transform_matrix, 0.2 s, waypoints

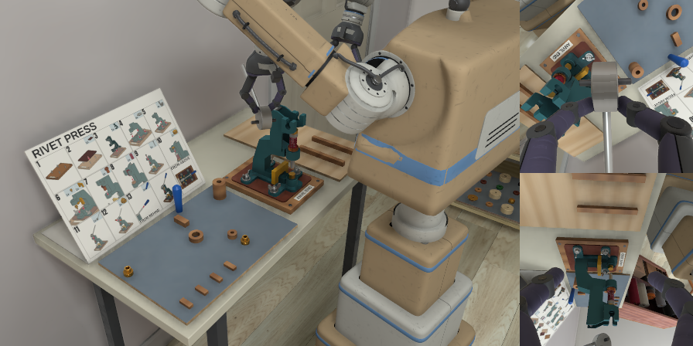R 416 -163 261, -8 45 -89, -99 -17 0, 89, tips 0 -53 146, 0 53 146. L 370 168 294, 12 -1 -99, 43 90 5, 18, tips 0 17 145, 0 -18 146. Base. Camera -429 935 853, 60 -57 -56, -69 -72 0
right matrix: 0.148 -0.986 -0.077 0.416 -0.879 -0.167 0.446 -0.163 -0.453 0.002 -0.892 0.261; gripper: 0.089; thumb: 0.000 -0.053 0.146; index: 0.000 0.053 0.146
left matrix: -0.893 0.433 0.123 0.370 0.436 0.900 -0.009 0.168 -0.115 0.045 -0.992 0.294; gripper: 0.018; thumb: 0.000 0.017 0.145; index: 0.000 -0.018 0.146
base: 0.000 0.000 0.000

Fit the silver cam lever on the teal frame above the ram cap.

right matrix: 0.148 -0.986 -0.077 0.416 -0.879 -0.167 0.446 -0.163 -0.453 0.001 -0.892 0.261; gripper: 0.090
left matrix: -0.959 0.227 0.168 0.367 0.229 0.973 -0.006 0.135 -0.165 0.032 -0.986 0.308; gripper: 0.003; thumb: 0.000 -0.012 0.129; index: 0.000 0.026 0.117
